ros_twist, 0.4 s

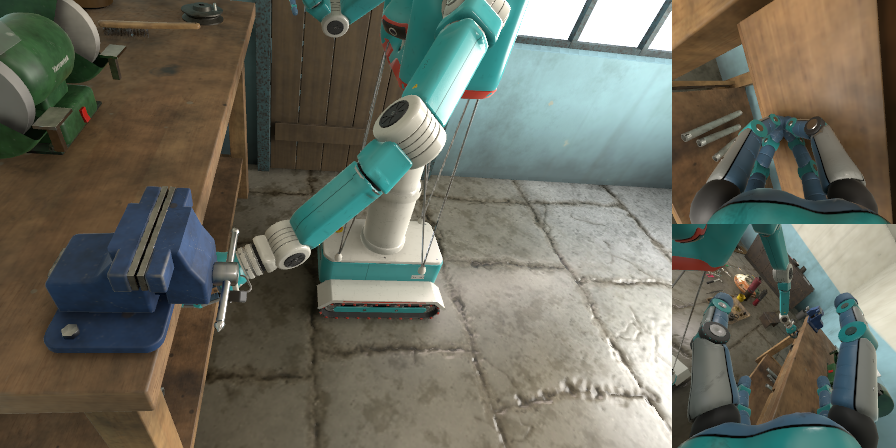R 377 -64 357, -23 96 -19, 97 23 1, 126, tips 0 -73 123, 72 0 123, 0 72 123, -72 0 123. L 571 664 16, 90 33 -29, 10 49 87, 0, tips 0 5 122, 4 0 123, 0 -6 123, -4 0 123. Camera 389 1107 609, -13 -73 -67, -99 7 12

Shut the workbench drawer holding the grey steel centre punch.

right_twist: {linear: {x: 0.003, y: 0.000, z: -0.001}, angular: {x: 0.00, y: 0.00, z: 0.00}}
right_gripper: {position: 0.126}
right_thumb: {thumb_x: 0.000, thumb_y: 0.000, thumb_z: 0.000}
right_index: {index_x: 0.000, index_y: 0.000, index_z: 0.000}
right_middle: {middle_x: 0.000, middle_y: 0.000, middle_z: 0.000}
right_ring: {ring_x: 0.000, ring_y: 0.000, ring_z: 0.000}
left_twist: {linear: {x: -0.094, y: 0.001, z: 0.005}, angular: {x: -0.05, y: 0.07, z: 0.14}}
left_gripper: {position: 0.010}
left_thumb: {thumb_x: 0.000, thumb_y: 0.137, thumb_z: 0.078}
left_index: {index_x: 0.134, index_y: 0.000, index_z: 0.113}
left_middle: {middle_x: 0.000, middle_y: -0.136, middle_z: 0.112}
left_ring: {ring_x: -0.134, ring_y: 0.000, ring_z: 0.114}
